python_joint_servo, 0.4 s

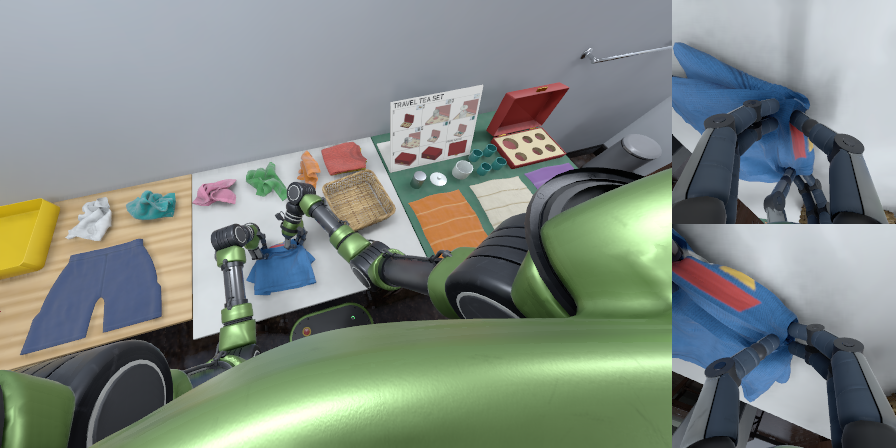R joints -24 18 69 46 -104 81, 450 45 806, -17 5 -98, 62 -77 -15, 9, tips 0 -14 144, 12 13 146, -12 12 146. L joints -1 -6 102 15 -67 167, 450 174 807, -17 -10 -98, 95 -27 -14, 10, tips 0 14 144, 12 -13 146, -12 -13 146. Torso joints 673. Base. Camera 93 -16 1658, 42 -12 -90, -27 -96 0
right.servo_j([-0.418, 0.317, 1.204, 0.809, -1.811, 1.417])
right.gripper.move(0.009)
right.move_thumb(0.000, -0.014, 0.144)
right.move_index(0.012, 0.013, 0.146)
right.move_middle(-0.012, 0.012, 0.146)
left.servo_j([-0.017, -0.112, 1.787, 0.264, -1.164, 2.906])
left.gripper.move(0.010)
left.move_thumb(0.000, 0.014, 0.144)
left.move_index(0.012, -0.013, 0.146)
left.move_middle(-0.012, -0.013, 0.146)
torso.move(0.673)
base.move(0.000, 0.000, 0.000)

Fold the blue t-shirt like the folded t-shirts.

right.servo_j([-0.419, 0.306, 1.270, 0.819, -1.847, 1.458])
right.gripper.move(0.036)
right.move_thumb(0.000, -0.030, 0.145)
right.move_index(0.012, 0.023, 0.147)
right.move_middle(-0.012, 0.023, 0.146)
left.servo_j([-0.017, -0.117, 1.839, 0.260, -1.208, 2.919])
left.gripper.move(0.035)
left.move_thumb(0.000, 0.025, 0.145)
left.move_index(0.012, -0.030, 0.146)
left.move_middle(-0.012, -0.024, 0.147)
